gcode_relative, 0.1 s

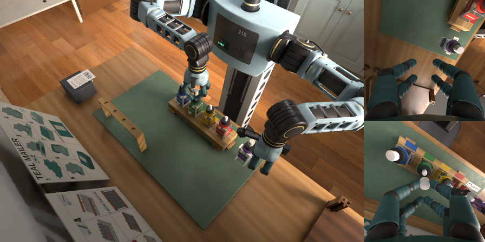R 359 32 1001, -2 -1 -100, -51 86 0, 15, tips 18 -15 130, 19 16 131, -19 6 128, -19 -7 128. L 432 364 1026, -1 0 -100, -94 -35 0, 30, tips 19 24 131, 19 -23 131, -19 -23 131, -19 23 131. Base. Camera 803 404 1659, -40 -40 -83, -71 70 1

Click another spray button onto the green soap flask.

T1 G91 G1 X-1.8 Y-2.2 Z-1.2 A0.1 B-0.2 C0.0 S0.2
T1 M100 (thumb) 0.0 1.8 -0.3
T1 M100 (index) 0.0 -2.2 -0.7
T1 M100 (middle) 0.0 -1.7 -0.1
T1 M100 (ring) 0.0 2.2 -0.4
T2 G91 G1 X0.0 Y0.0 Z0.0 A0.0 B0.0 C0.0 S30.9
